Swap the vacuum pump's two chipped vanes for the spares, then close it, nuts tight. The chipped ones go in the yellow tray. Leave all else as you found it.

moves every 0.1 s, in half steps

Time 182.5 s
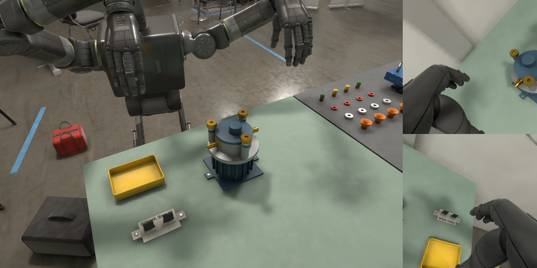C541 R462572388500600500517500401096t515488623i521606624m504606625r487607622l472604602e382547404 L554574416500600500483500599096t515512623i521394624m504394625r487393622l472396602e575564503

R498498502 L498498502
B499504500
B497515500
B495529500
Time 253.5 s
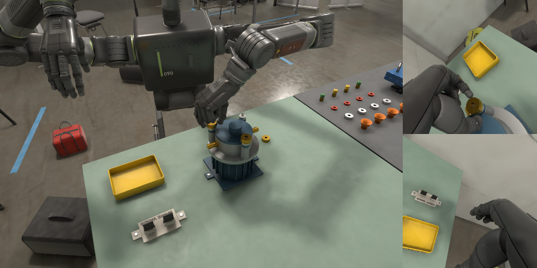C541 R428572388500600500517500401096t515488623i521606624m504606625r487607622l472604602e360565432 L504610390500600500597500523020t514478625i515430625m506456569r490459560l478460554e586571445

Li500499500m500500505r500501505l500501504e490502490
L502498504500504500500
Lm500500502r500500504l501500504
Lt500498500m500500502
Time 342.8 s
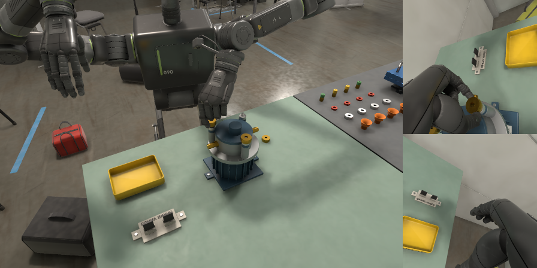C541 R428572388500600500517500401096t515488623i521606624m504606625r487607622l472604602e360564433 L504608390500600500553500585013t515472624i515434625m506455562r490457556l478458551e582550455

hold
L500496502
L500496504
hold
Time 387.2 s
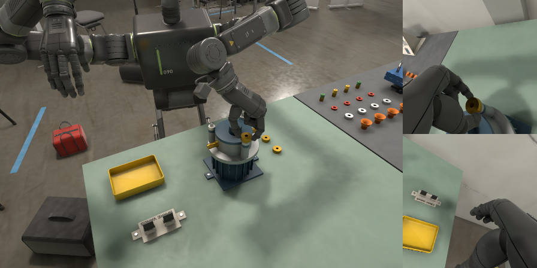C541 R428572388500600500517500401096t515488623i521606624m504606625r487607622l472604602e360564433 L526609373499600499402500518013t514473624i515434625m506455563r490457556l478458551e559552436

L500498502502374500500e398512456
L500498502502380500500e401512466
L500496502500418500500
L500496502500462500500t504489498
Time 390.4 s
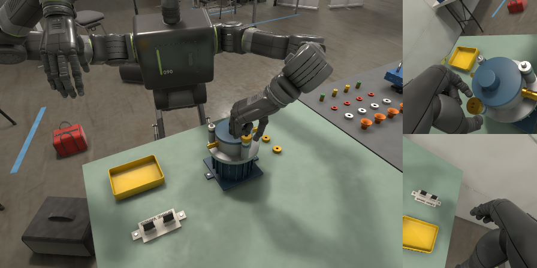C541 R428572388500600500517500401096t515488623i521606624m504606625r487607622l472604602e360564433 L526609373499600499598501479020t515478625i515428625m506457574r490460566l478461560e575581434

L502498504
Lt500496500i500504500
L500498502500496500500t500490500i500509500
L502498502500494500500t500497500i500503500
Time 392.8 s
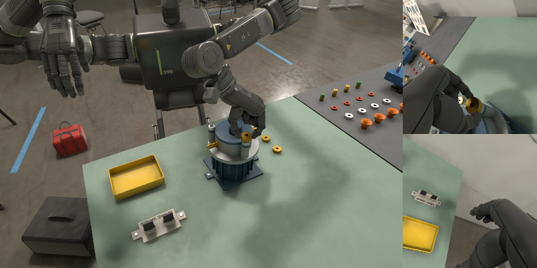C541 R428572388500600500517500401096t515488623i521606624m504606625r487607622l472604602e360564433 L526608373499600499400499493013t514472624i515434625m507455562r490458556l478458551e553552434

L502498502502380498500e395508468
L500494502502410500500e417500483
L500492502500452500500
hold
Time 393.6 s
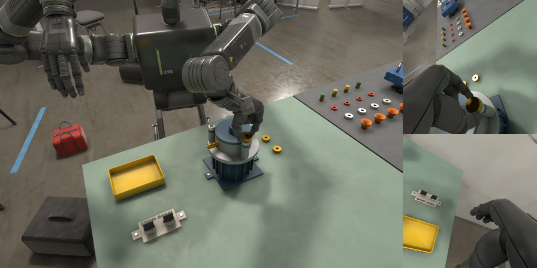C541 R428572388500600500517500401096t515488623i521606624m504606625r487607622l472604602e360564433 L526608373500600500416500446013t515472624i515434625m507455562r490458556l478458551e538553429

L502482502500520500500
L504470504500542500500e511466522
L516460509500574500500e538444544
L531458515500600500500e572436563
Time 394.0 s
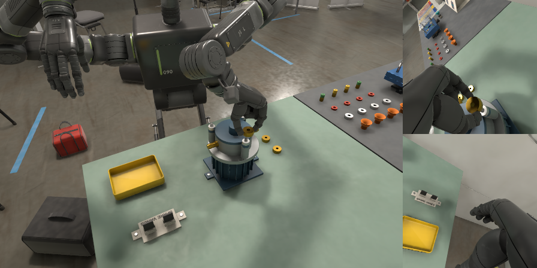C541 R428572388500600500517500401096t515488623i521606624m504606625r487607622l472604602e360564433 L527604373500600500405500469013t515472624i515434625m507455562r490458556l478458551e541547434

L553468524500618500500e615444583
L569486533500620500500e639468591
L577496535500620500500e654496602
L579498535500620500500e658526608
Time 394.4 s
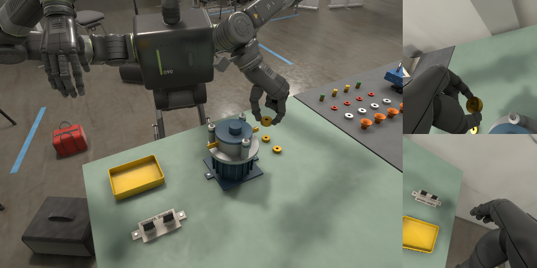C541 R428572388500600500517500401096t515488623i521606624m504606625r487607622l472604602e360564433 L541600379500600500418500557013t515472624i515434625m507455562r490458556l478458551e567539451

L575498535500620500500
L573498535500618500500e648594604
L567502533500608500500
L565504529500600500500
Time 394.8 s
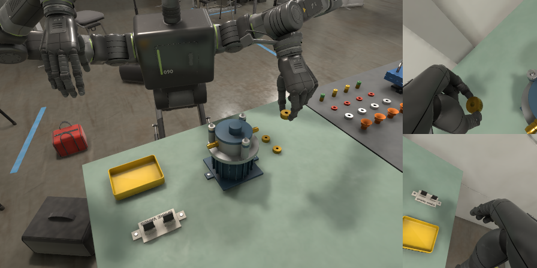C541 R428572388500600500517500401096t515488623i521606624m504606625r487607622l472604602e360564433 L555600385500600500481500598013t515472624i515434625m507455562r490458556l478458551e596555471

L557514524500594500500
L555532522500588500500
L543560520500568500500e531562535
L528588513498538500500e519548521
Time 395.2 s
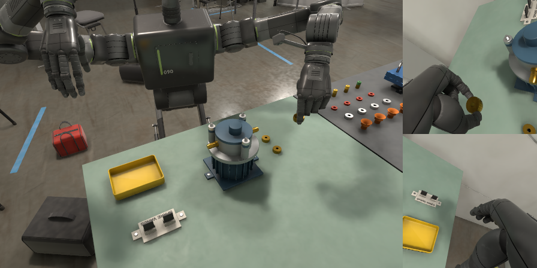C541 R428572388500600500517500401096t515488623i521606624m504606625r487607622l472604602e360564433 L564609389500600500533500594013t516472624i515434625m507455562r490458556l478458551e605570481

L510608506e512538508
L502616502e508534500
L498620504
L500616502
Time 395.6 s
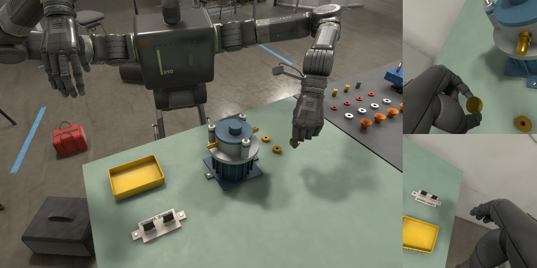C541 R428572388500600500517500401096t515488623i521606624m504606625r487607622l472604602e360564433 L565632389500600500535500594013t516472624i515434625m507455562r490458556l478458551e607577482

L500606502
L500584502
L498562502e499510486
L498538502
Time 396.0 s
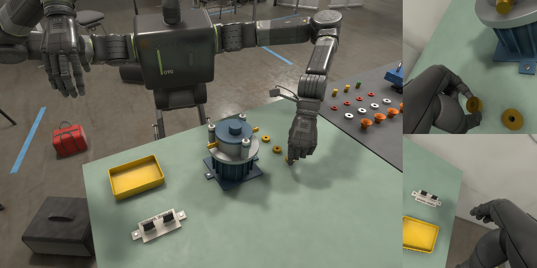C541 R428572388500600500517500401096t515488623i521606624m504606625r487607622l472604602e360564433 L565649389500600500535500594013t516472624i515434625m507455562r490458556l478458551e608582480

L498520502
hold
L500500502
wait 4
L498498500
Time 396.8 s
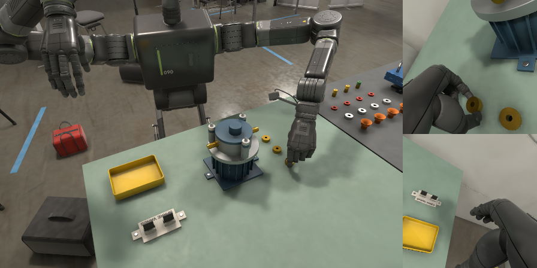C541 R428572388500600500517500401096t515488623i521606624m504606625r487607622l472604602e360564433 L565650389500600499535501594013t516472624i515434625m507455562r490458556l478458551e608582480

L496498500
hold
hold
Lt500490498r500499500
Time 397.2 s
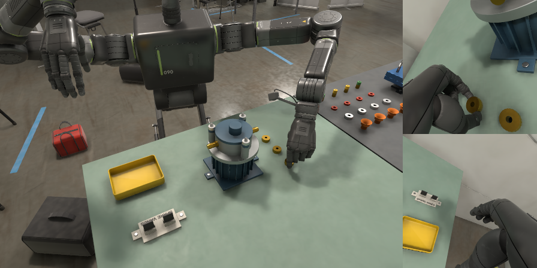C541 R428572388500600500517500401096t515488623i521606624m504606625r487607622l472604602e360564433 L565651389500600499535501594013t516472624i515434625m507455562r490458556l478458551e608582479

hold
Lt500492498i501508498
Lt500497499i500503499
Lt500501500i500499500r500501500
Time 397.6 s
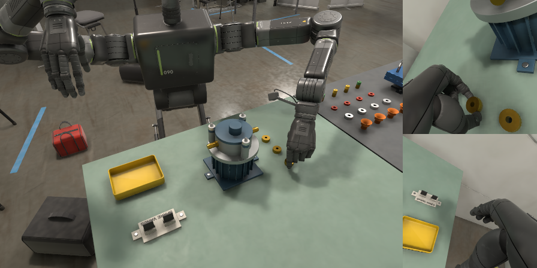C541 R428572388500600500517500401096t515488623i521606624m504606625r487607622l472604602e360564433 L565651389500600499535501594014t515472624i515433625m507455562r490457556l478458551e608582479

Lt500501500i500499500
Lt500502500i500499500
Lt500503500i500498500
Lt500505500i500496500
Li500497500
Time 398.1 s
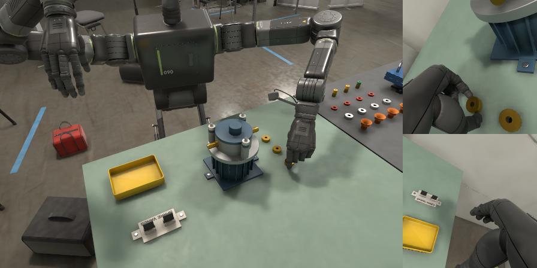C541 R428572388500600500517500401096t515488623i521606624m504606625r487607622l472604602e360564433 L565651389500600499535501594018t515476624i515429625m507455562r490458556l478458551e608582479

Lt501504500i500499500
Lt501503500
L500496502i500501500
L500492502
L500484502m500500501
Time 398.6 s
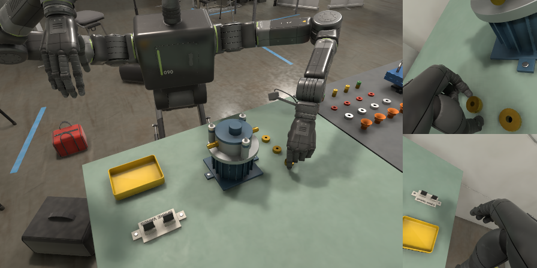C541 R428572388500600500517500401096t515488623i521606624m504606625r487607622l472604602e360564433 L565650389500600499535501594023t516480624i515429625m507455562r490458556l478458551e608582479

L498470502i500499500m500501505r500501502l500501501
L498456502t499499500m500501506r500502506l501502505
L498462502m500500506r500501505l500502504
Lm500500506l501502504
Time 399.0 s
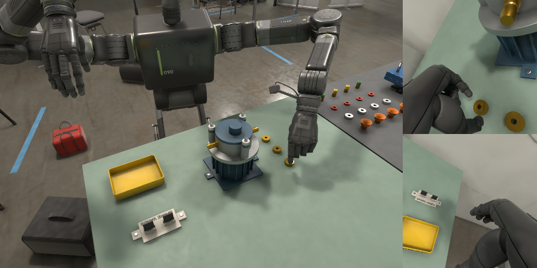C541 R428572388500600500517500401096t515488623i521606624m504606625r487607622l472604602e360564433 L565644389500600499535501594022t515479624i515428625m507456569r490460561l478460555e608581481

L500496502m500500502r500500502l501502503
Lm500500502r500500502
Lm500500502r500500502l500500502
Lt500501501i500498501r500500502
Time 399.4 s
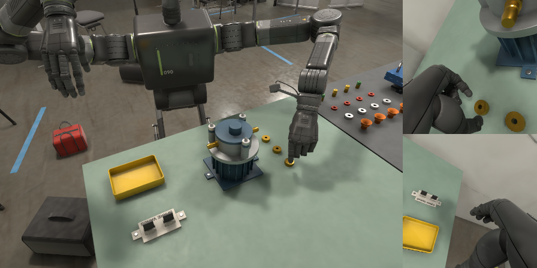C541 R428572388500600500517500401096t515488623i521606624m504606625r487607622l472604602e360564433 L565643389500600499535501594022t515479624i515427625m507456573r490460564l479462558e608581481

Lt500507502i501491502m499500511r500501501
Lt500518502i502481502m498492530r500501501l500499501
Lt500527499i505476499m497460547r500500501
Lt500525496i508479497m498448539
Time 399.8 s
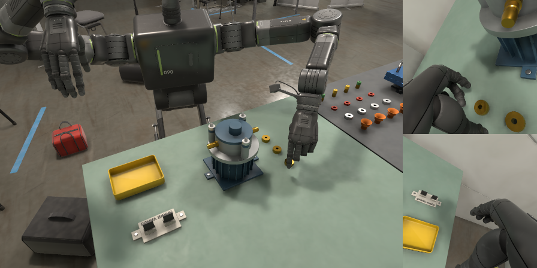C541 R428572388500600500517500401096t515488623i521606624m504606625r487607622l472604602e360564433 L565643389500600499535501594068t515502626i518404626m504434617r490460565l479461559e608581481

Li507486497m502457518
Lt500507498m503472502
Lm502486500
hold
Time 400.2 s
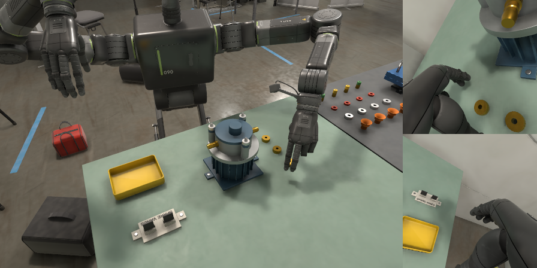C541 R428572388500600500517500401096t515488623i521606624m504606625r487607622l472604602e360564433 L565643389500600499535501594096t515513623i524394624m506394625r490460566l479461559e608581481

hold
hold
L500466500500502500500t500490502i500505502m500505500
L500434500500504500500t500484502i500511502m500510500
L498402502500506500500t500485501i500512501m500511500e496472506
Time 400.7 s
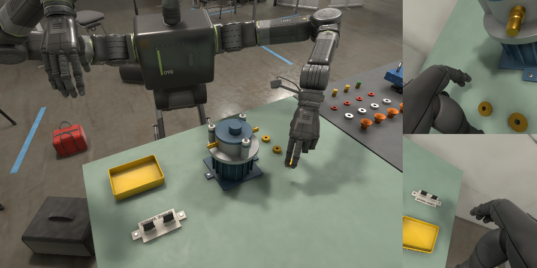C541 R428572388500600500517500401096t515488623i521606624m504606625r487607622l472604602e360564433 L565638389500600499536501593089t515503625i524400626m506399626r490460566l479461559e608580481

L498392504500508500500t500490500i500510500m500511500
L498384502500510500500t500490500i500508499m500511500
L498386502502508500500t500494500i500510500m500512500
L488388500502508500500t500495500i500510500m500510500e487462485
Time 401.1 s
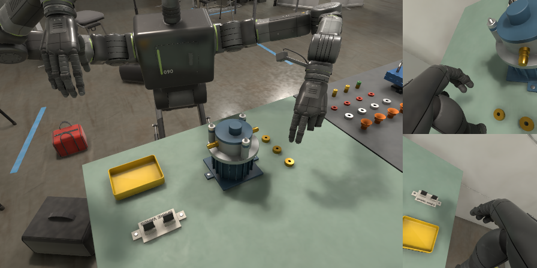C541 R428572388500600500517500401096t515488623i521606624m504606625r487607622l472604602e360564433 L565617389500600500541501591061t515490625i524413626m506414626r490460566l479461559e607574482

L470394499500510500500t500497500i500504500m500505500e483454481
L440422498500510498500t500497500i500504500m500503500
L410454495500510500500t500502500i500500499m500501500
L392480492500510500500t500497499i500503499m500503499
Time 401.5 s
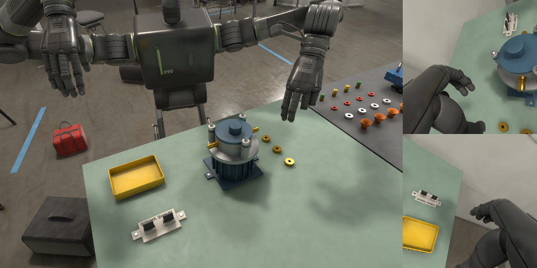C541 R428572389500600500517500401096t515488623i521606624m504606625r487607622l472604602e360564433 L555601388500600500547500588053t515488625i524420625m506420626r490460566l479461559e603566477

L388494492500508500500t500499500i500501500m500501500e468466451
L388498492500508500500t500497500i500502501m500502500e462462448
L390500494500508500500t500499500i500500501m500499500e458462448
L396512494498508502500
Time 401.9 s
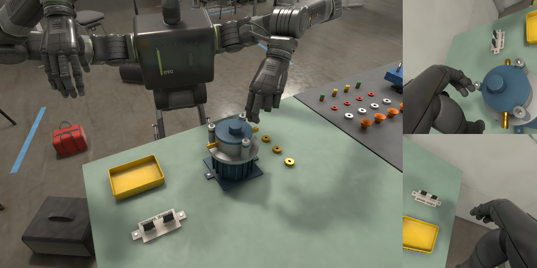C541 R428572388500600500517500401096t515488623i521606624m504606625r487607622l472604602e360564433 L533600386500600500552500585049t515486624i524421626m506422625r490460566l479461559e596559467

L412528495498506500500
L446540498500504500500
L478540499
L498538502500500502500
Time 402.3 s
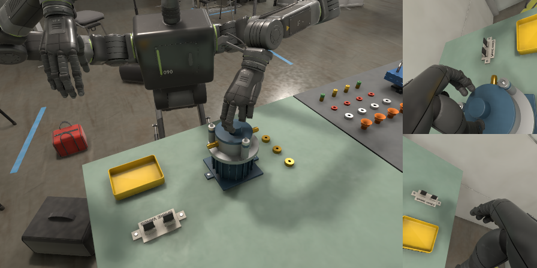C541 R428572388500600500517500401096t515488623i521606624m504606625r487607622l472604602e360564433 L520607385501600500555500584050t515485624i524421626m506421625r490460566l479461559e591558459

L502528502
L502514502
hold
hold
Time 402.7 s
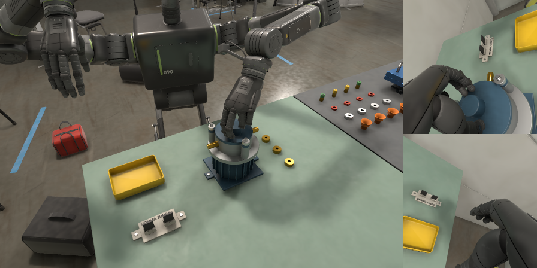C541 R428572388500600500517500401096t515488623i521606624m504606625r487607622l472604602e360564433 L520611385500600500555500584050t515485624i524421626m506421625r490460566l479461559e592560459

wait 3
Lt500497500i500504499m500503500
Lt500492500i500510499m500508500
L502498502t500488500i500513500m500512500
Lt500489500i500510500m500511500
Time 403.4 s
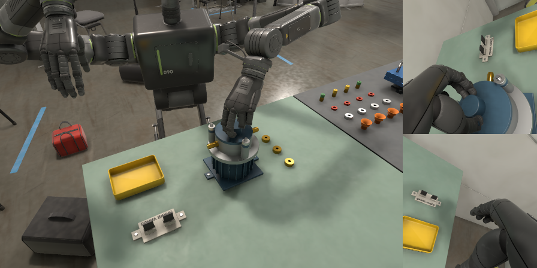C541 R428572388500600500517500401096t515488623i521606624m504606625r487607622l472604602e360564433 L520611385500600500555500584031t515477625i524432626m506430625r490460566l479461559e592560459

Lt500496499i499501499m500502499
Lt501487497i499504498m500503498r500499498l500500498
Lt502478493i498509497m500507496r500500497l501500497
L500496502t502478493i499511497m500509496
L500494502t502476493i499514497m500512497r500500497l501499497
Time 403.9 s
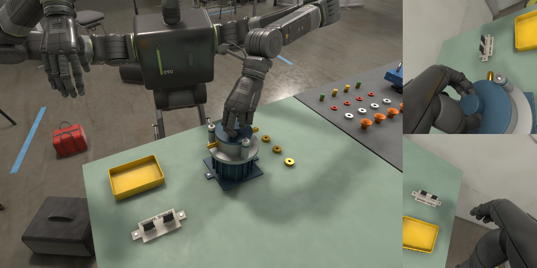C541 R428572388500600500517500401096t515488623i521606624m504606625r487607622l472604602e360564433 L521611385500600500555500584028t515474624i524431625m506431624r491460563l479461557e592560459

L500486502t502477493r500500497
L500476502l500500498e496488504
L500468504m499511496r500500497l500500498e496484506
L500466504
